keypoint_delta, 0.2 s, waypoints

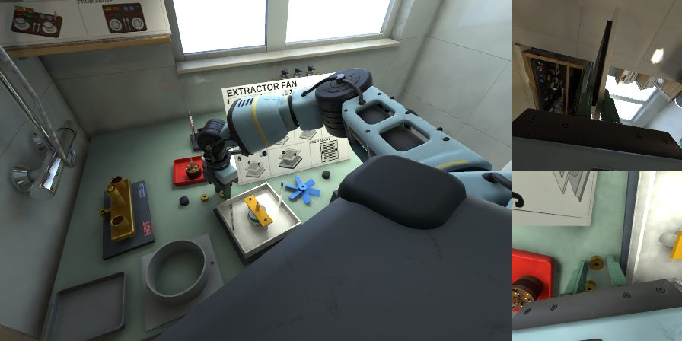R -101 543 475, 0 100 0, 66 0 -75, 35. L -416 533 -184, -16 0 99, -1 -100 0, 16. Base. Head -39 43. Camera 556, 0 69 73, 100 0 0

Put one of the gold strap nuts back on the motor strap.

R500500500524500474477500526 L499499500502516501502485501 B500500500 E503498
